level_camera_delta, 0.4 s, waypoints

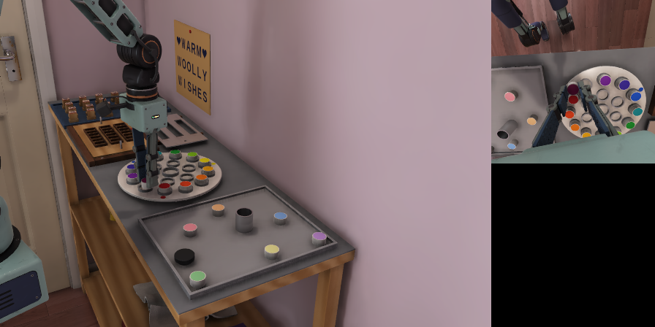R -207 502 954, -1 100 -1, -67 0 74, 26. Camera 568, 1 44 90, 100 -3 0

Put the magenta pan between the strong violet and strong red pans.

R488511530501503500490
